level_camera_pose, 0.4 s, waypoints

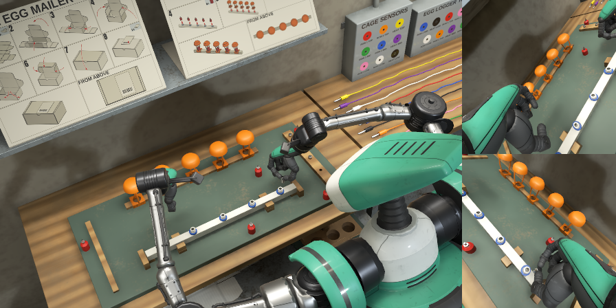R 48 1219 1078, 0 95 -30, -73 20 65, 1, tips 17 35 106, 19 57 107, 6 45 63, -10 42 56, -22 42 51. L -252 1125 948, -1 100 -1, 4 -1 -100, 19, tips 17 -23 106, 17 -70 107, 6 -43 74, -10 -40 66, -22 -39 59. Base. Camera 1306, -6 71 70, 100 9 0
R512805519500595470427520565001t500500500i500500500m500500500r500500500l500500500 L437781487499600499504499400019t500500500i500500500m500500500r500500500l500500500 B500500500

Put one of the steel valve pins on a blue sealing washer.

R510807516495595470427517566000t500505498i501495497l501499501 Ll500499500
